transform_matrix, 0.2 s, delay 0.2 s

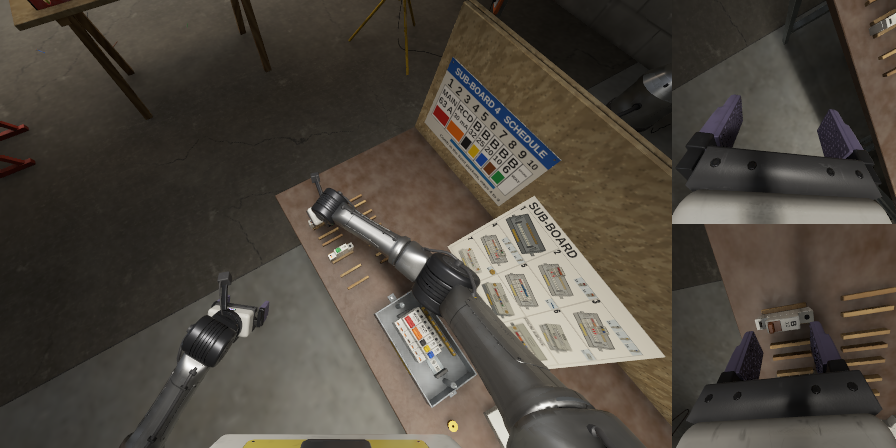R 557 45 102, 29 17 -94, 50 -86 0, 60. L 264 233 174, 42 -6 -90, -13 -99 0, 94. Base. Head 0 69. Camera 216 0 891, 36 0 -93, 0 -100 0
right matrix: 0.814 0.503 0.292 0.557 0.474 -0.864 0.167 0.045 0.336 0.003 -0.942 0.102; gripper: 0.060
left matrix: 0.895 -0.133 0.425 0.264 -0.120 -0.991 -0.058 0.233 0.429 0.002 -0.903 0.174; gripper: 0.094
base: 0.000 0.000 0.000
head: 0.001 1.202

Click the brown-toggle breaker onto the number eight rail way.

right matrix: 0.815 0.503 0.286 0.557 0.475 -0.864 0.168 0.045 0.332 -0.001 -0.943 0.063
left matrix: 0.896 -0.133 0.425 0.264 -0.119 -0.991 -0.059 0.233 0.429 0.002 -0.904 0.174
